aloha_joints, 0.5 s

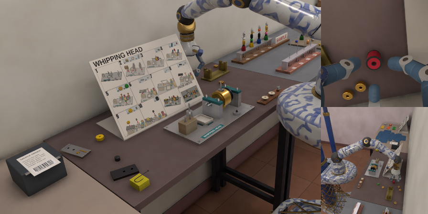R joints -27 59 -42 68 39 67 -59, 642 58 57, 0 0 -100, 72 70 0, 44, tips 0 -30 147, 26 15 147, -26 15 146. Torso joints 502. Base. Camera -257 1056 581, 66 -60 -45, -70 -71 -9
[-0.477, 1.028, -0.731, 1.192, 0.675, 1.161, -1.036, 0.31, 0.000, -0.030, 0.147, 0.026, 0.015, 0.147, -0.026, 0.015, 0.146, 0.502, 0.000, 0.000, 0.000]

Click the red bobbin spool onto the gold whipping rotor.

[-0.487, 1.063, -0.735, 1.224, 0.715, 1.112, -1.064, 0.31, 0.000, -0.030, 0.147, 0.026, 0.015, 0.147, -0.026, 0.015, 0.146, 0.502, 0.000, 0.000, 0.000]
